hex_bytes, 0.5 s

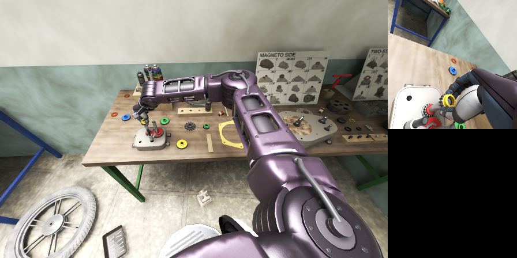R -220 433 428, -1 100 0, -80 -1 60, 21, tips 14 21 105, 19 54 106, 6 54 105, -9 36 47, -18 35 43. Base. Head -29 49. Camera 561, 0 75 66, 100 0 0

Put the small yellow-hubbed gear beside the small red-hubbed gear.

8017FCA2F800800800EE18008008008008008007FC80880C800800800800800800800800800800800
